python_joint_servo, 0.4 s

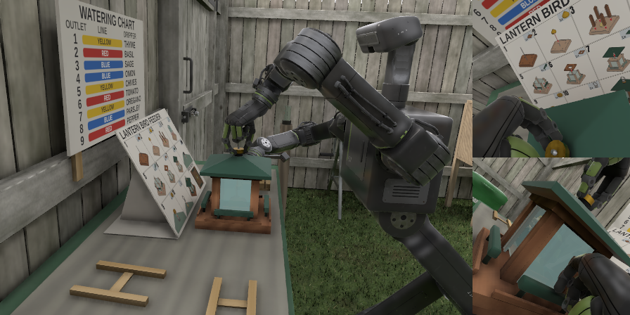R joints 38 67 -54 121 114 -23 -50, 408 -110 869, 23 53 -81, 33 74 58, 24, tips 16 19 107, 16 74 108, 6 43 74, -10 41 66, -21 39 60. L joints 128 11 -101 107 91 -92 113, 419 -5 1032, -1 -1 -100, -93 -37 1, 22, tips 16 -26 124, 24 -64 125, 6 -62 125, -10 -40 59, -21 -40 54. Torso joints 329. Base. Camera 415 971 1271, 1 -97 -26, -100 -2 4
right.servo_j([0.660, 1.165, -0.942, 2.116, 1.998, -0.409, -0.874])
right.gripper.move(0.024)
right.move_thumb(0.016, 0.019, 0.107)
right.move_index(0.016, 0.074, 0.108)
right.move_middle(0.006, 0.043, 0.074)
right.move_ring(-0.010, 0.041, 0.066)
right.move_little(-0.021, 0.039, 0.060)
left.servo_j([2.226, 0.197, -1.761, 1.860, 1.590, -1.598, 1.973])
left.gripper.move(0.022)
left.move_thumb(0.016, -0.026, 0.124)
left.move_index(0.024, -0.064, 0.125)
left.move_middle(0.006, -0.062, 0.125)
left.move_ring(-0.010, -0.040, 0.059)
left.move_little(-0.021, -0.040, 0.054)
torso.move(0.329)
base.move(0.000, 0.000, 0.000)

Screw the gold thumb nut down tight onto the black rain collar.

right.servo_j([0.656, 1.162, -0.956, 2.106, 1.982, -0.415, -0.874])
right.gripper.move(0.010)
right.move_thumb(0.016, 0.020, 0.107)
right.move_index(0.017, 0.066, 0.108)
right.move_little(-0.021, 0.040, 0.060)
left.servo_j([2.086, 0.470, -1.649, 1.998, 1.472, -1.234, 1.179])
left.gripper.move(0.007)
left.move_thumb(0.015, -0.041, 0.120)
left.move_index(0.023, -0.056, 0.123)
left.move_middle(0.006, -0.053, 0.122)
left.move_ring(-0.010, -0.042, 0.056)
left.move_little(-0.021, -0.041, 0.051)
